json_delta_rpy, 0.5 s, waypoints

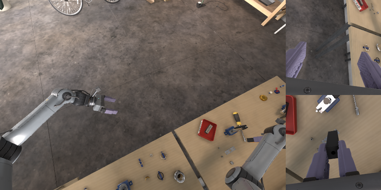R 224 -690 233, 0 -1 -100, -15 -99 1, 20. L 462 171 260, -4 -80 -59, -89 -24 38, 94. Base. Camera 219 -2 972, 40 -2 -92, -4 -100 0

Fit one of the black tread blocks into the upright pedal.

{"right": {"position": {"x": 61.3, "y": 16.7, "z": -5.7}, "rotation": {"roll": 0.1, "pitch": -0.3, "yaw": -53.9}, "grip": 0.00}, "left": {"position": {"x": 0.0, "y": -0.2, "z": -0.1}}}
